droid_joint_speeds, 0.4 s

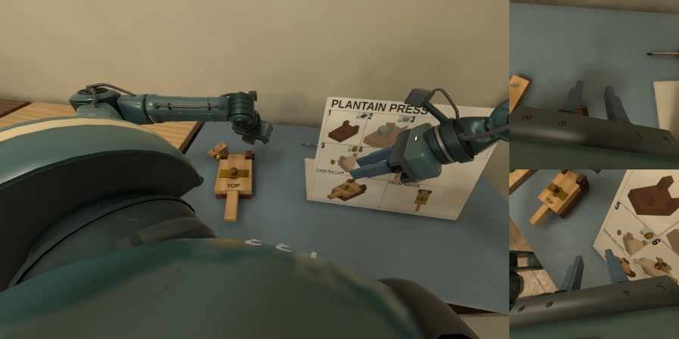R joints 105 26 -101 99 -58 51 -31, 435 48 188, -6 59 -80, 100 7 -2, 38. L joints 54 78 -61 126 47 -75 -110, 457 364 90, 54 18 -82, 32 -95 0, 37. Torso joints 399. Base. Head 42 48. Camera 88 53 465, 50 45 -74, 67 -74 0

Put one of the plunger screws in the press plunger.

[0.00, 0.00, 0.00, 0.00, 0.00, 0.00, 0.00, 0.65, 0.01, 0.12, 0.07, -0.14, 0.37, -0.09, 0.17, 0.69, 0.000, 0.000, 0.000, 0.000, 0.00, 0.00]
